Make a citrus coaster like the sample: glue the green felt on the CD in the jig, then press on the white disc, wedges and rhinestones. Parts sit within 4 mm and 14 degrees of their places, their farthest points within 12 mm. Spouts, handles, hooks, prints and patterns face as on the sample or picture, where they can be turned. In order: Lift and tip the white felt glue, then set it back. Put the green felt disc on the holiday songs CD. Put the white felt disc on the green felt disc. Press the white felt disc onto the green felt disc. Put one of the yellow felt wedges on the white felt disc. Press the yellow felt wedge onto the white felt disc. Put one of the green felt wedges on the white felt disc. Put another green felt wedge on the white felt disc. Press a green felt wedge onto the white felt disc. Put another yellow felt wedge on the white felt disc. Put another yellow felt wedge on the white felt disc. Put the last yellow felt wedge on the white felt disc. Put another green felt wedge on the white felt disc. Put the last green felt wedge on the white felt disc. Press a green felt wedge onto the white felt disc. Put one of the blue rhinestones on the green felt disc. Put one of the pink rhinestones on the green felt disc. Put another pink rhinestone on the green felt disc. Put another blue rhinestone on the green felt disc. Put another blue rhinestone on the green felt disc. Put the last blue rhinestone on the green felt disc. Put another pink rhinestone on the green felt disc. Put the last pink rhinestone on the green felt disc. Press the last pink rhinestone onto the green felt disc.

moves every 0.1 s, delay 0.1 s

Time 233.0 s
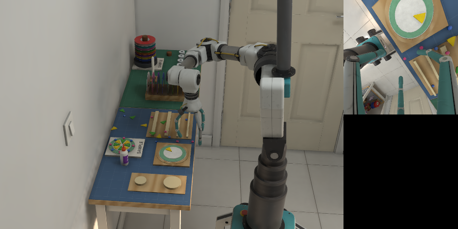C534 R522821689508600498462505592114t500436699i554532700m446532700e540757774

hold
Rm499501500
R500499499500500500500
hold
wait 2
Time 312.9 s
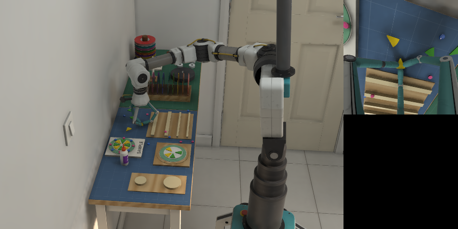C534 R460834724500600500535500594012t500488666i511507667m489506667e536755771

R526485463501518500500t500509495i488493493m512494493
R529494458500520500500m512493493
R531499456500521500500t500510494i487492492m513493492
R531499455500522499500
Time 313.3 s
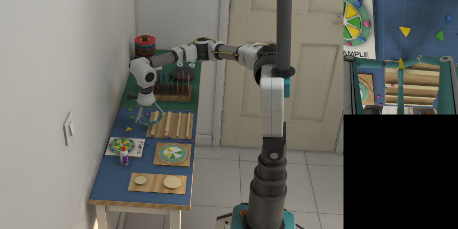C534 R468828712499600501553500585012t500488666i511507667m489506667e535755771

R531499455500522499500
R531499455500522499500
R531500455500522500500
R531500456500522500500e490508485
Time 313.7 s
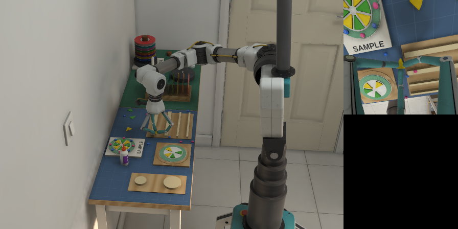C534 R479828696500600501574499567012t500488666i511507667m489506667e532758766

R531500455499522500500
R531499455499521499500
R531499456500521499500
R530499458500521499500
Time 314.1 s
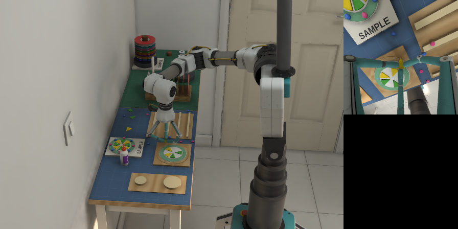C534 R490829680500600500590500544012t500488666i511507667m489506667e528761759

R528499460500520500500
R523501468500516500500
R515505478500510500500
R508506489500506500500
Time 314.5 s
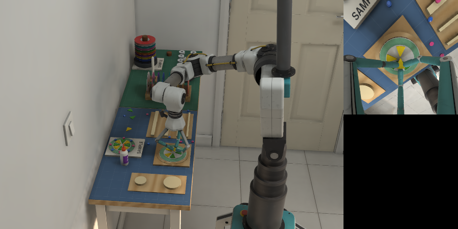C534 R500829665500600500598500521012t500488666i511507667m489506667e523766750

R503504495
hold
hold
hold
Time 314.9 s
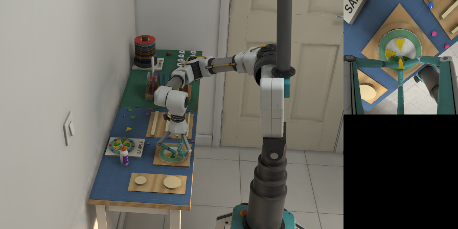C534 R502830662500600500599500516012t500488666i511507667m489506667e523767748

R501503500500499500500
R500506500
R500507500
R500505499
R501503499
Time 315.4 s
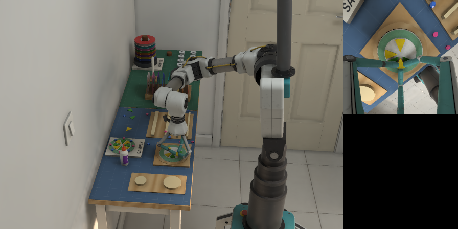C534 R502832663501600500599499517012t500488666i511507667m489506667e523768748

hold
hold
hold
Rt500505497i493496496m507496496
Rt500501500i499500500m501500500
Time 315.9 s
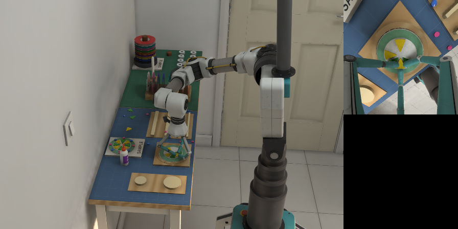C534 R502833663500600500599499517012t500488666i511507667m489506667e523769748

Rt500499500i501500500m499500500
Rt500498500i502501500m498501500
hold
Rm499501500
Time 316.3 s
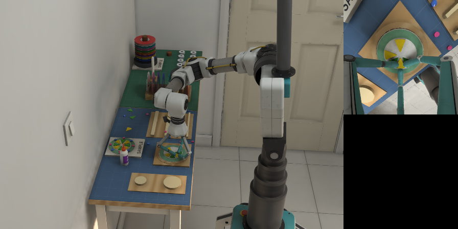C534 R502833663500600500599499517015t500487666i513507667m488506667e523769748

R500498500501500501500
R498496501502500502500
R496495503504500504500
R494496506506500505500t500499500
R495499506506500505500t500499501
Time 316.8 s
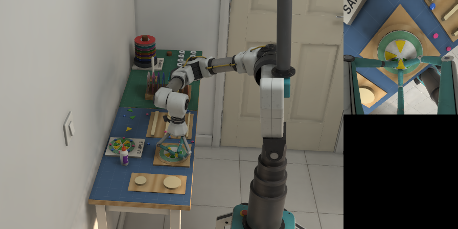C534 R501832664498600502599501516016t500486666i513508667m488507667e523768748

R497503503t500499501m499501500
R499505501
hold
R500499500
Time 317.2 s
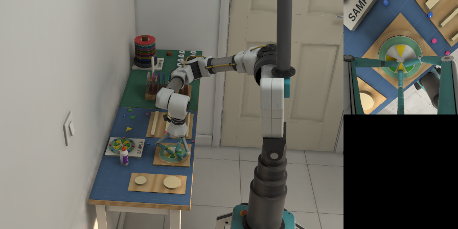C534 R499833666494600507598505517017t500485667i513508667m487507666e522766747

R500494500m500500502
R501492500
hold
R501497499
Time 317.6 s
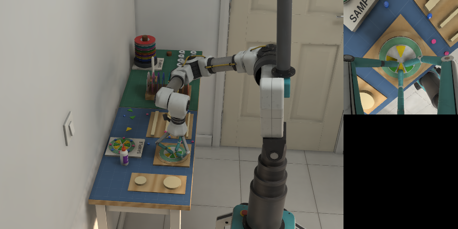C534 R499832666494600508598505517017t500485667i513508667m487508668e522766747

hold
hold
hold
R499493501t500497500i502501500m498501499
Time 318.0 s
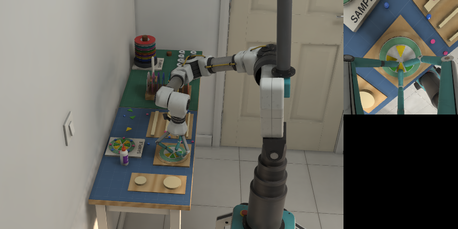C534 R499831666494600508598505517017t500485667i513508667m487507668e522766747

R494488505
R481489517499502500500t500498500
R469494529499503499500
R461498538498504499500
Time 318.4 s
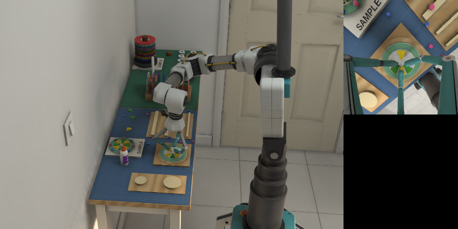C534 R495828670494600507599505515022t500482667i515509667m485508667e522764749

R458499540498504499500
R458499540498504499500
R457499540498504499500
R458500540498504499500
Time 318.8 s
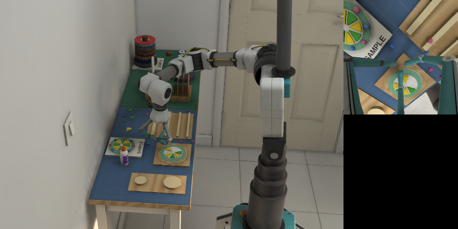C534 R480828684497600505599503510022t500482667i515509667m485508667e526761757

R458499540499504500500
R458499540499504500500
R458499540499504499500
R458499540498504499500
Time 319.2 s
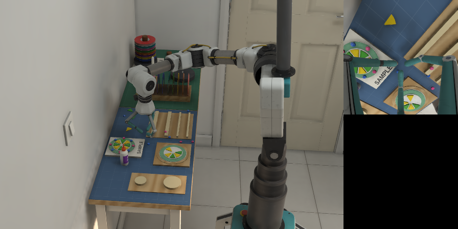C534 R464829700498600503600501505022t500482667i515509667m485508667e528758761

R459499539498504500500
R462501536499504500500
R468505531500503500500
R479509519500502500500
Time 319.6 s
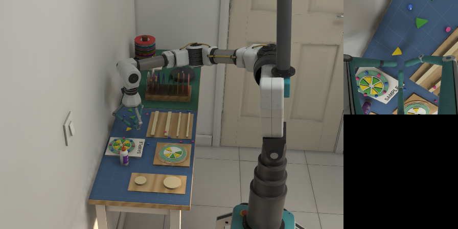C534 R449829714500600500600500500022t500482667i515509667m485508667e527756760

R490510509
R498507502
hold
hold
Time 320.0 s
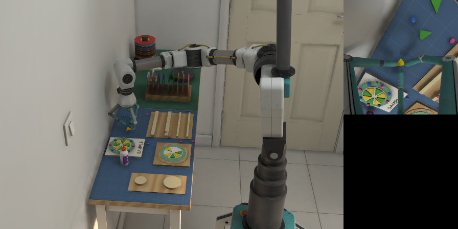C534 R445833718501600500600499499022t500482667i515509667m485508667e525757758

R501499499
hold
R501500499
R501505499
R501511498
R501513498
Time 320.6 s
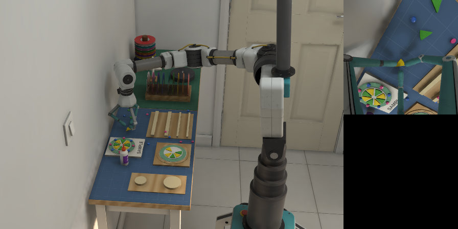C534 R445833718500600500600500499022t500482667i515509667m485508667e525757758

R501511499
hold
hold
R501500499
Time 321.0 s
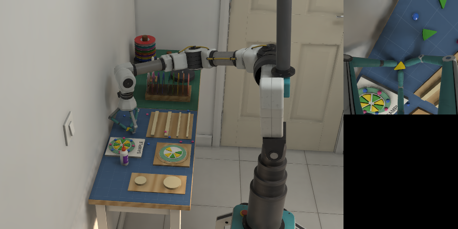C534 R445838718500600500600500499022t500483667i515509667m485508667e526759757

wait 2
Rt500504500i496498500m504498500
hold
Rt500504500i496498500m504498500
Rt500501500i498499499m502499499
